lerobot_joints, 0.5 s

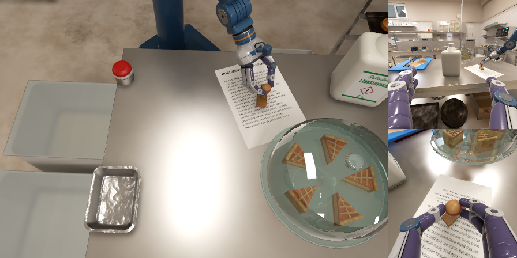R joints 134 4 110 4 23 84, 667 -249 82, 71 -3 -71, -4 -100 0, 23, tips 0 -20 146, 12 20 146, -12 20 147. L joints 144 67 99 51 -52 -55, 589 317 208, 62 -78 -5, -78 -62 -6, 126, tips 0 75 145, 12 -74 147, -12 -74 147. Torso joints 754. Camera 860 -714 776, -31 28 -91, 68 74 0
{"right_j1.pos": 133.6, "right_j2.pos": 3.9, "right_j3.pos": 109.8, "right_j4.pos": 4.1, "right_j5.pos": 22.6, "right_j6.pos": 84.0, "right_grip.pos": 18, "right_thumb_x.pos": 0.0, "right_thumb_y.pos": -20.4, "right_thumb_z.pos": 145.7, "right_index_x.pos": 11.5, "right_index_y.pos": 20.1, "right_index_z.pos": 146.4, "right_middle_x.pos": -11.5, "right_middle_y.pos": 19.8, "right_middle_z.pos": 146.9, "left_j1.pos": 144.2, "left_j2.pos": 66.7, "left_j3.pos": 99.4, "left_j4.pos": 51.1, "left_j5.pos": -51.9, "left_j6.pos": -54.6, "left_grip.pos": 100, "left_thumb_x.pos": 0.0, "left_thumb_y.pos": 75.1, "left_thumb_z.pos": 145.5, "left_index_x.pos": 11.5, "left_index_y.pos": -74.0, "left_index_z.pos": 146.6, "left_middle_x.pos": -11.5, "left_middle_y.pos": -74.0, "left_middle_z.pos": 146.6, "t1.pos": 753.8}

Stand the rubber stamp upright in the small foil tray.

{"right_j1.pos": 142.7, "right_j2.pos": 16.3, "right_j3.pos": 111.4, "right_j4.pos": 31.6, "right_j5.pos": 19.8, "right_j6.pos": 52.3, "right_grip.pos": 7, "right_thumb_x.pos": 0.0, "right_thumb_y.pos": -12.4, "right_thumb_z.pos": 142.7, "right_index_x.pos": 11.5, "right_index_y.pos": 14.1, "right_index_z.pos": 144.4, "right_middle_x.pos": -11.5, "right_middle_y.pos": 13.2, "right_middle_z.pos": 145.3, "left_j1.pos": 144.1, "left_j2.pos": 66.5, "left_j3.pos": 99.4, "left_j4.pos": 51.4, "left_j5.pos": -52.0, "left_j6.pos": -54.8, "left_grip.pos": 100, "left_thumb_x.pos": 0.0, "left_thumb_y.pos": 75.1, "left_thumb_z.pos": 145.5, "left_index_x.pos": 11.5, "left_index_y.pos": -74.0, "left_index_z.pos": 146.6, "left_middle_x.pos": -11.5, "left_middle_y.pos": -74.0, "left_middle_z.pos": 146.6, "t1.pos": 753.7}
